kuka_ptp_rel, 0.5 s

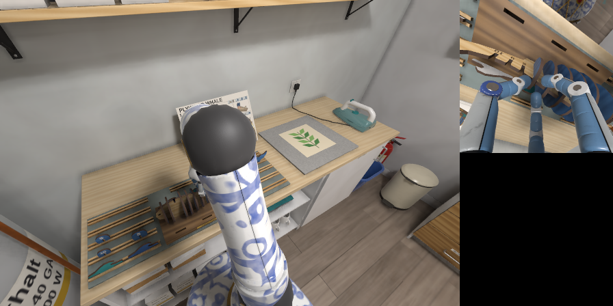R joints -18 17 -25 116 10 49 -103, 449 -23 136, 0 1 -100, 0 100 1, 21, tips 0 -18 147, 15 8 147, -18 10 147. Torso joints 520. Base. Camera 12 110 731, 64 -36 -68, -50 -87 0

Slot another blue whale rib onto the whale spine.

PTP_REL {A1 -2.84, A2 -2.18, A3 -0.79, A4 -1.14, A5 -1.30, A6 3.02, A7 8.41}
GRIP(25.2)
SET_thumb({thumb_x 0.0, thumb_y -2.8, thumb_z 0.0})
SET_index({index_x 3.6, index_y 1.9, index_z 0.6})
SET_middle({middle_x -2.2, middle_y 1.0, middle_z -0.1})
